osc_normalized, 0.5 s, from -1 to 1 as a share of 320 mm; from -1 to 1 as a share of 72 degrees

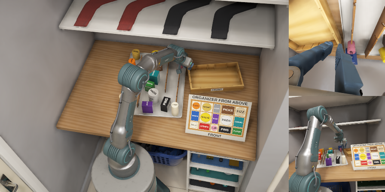R 658 -203 94, 47 -16 -87, 30 95 -1, 13. Base. Camera -626 -467 1526, 56 25 -79, 29 -95 -9

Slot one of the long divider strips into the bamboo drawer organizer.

[-0.006, 0.329, -0.013, 0.000, -0.033, 0.304, 0.71, 0.000, 0.000, 0.000]
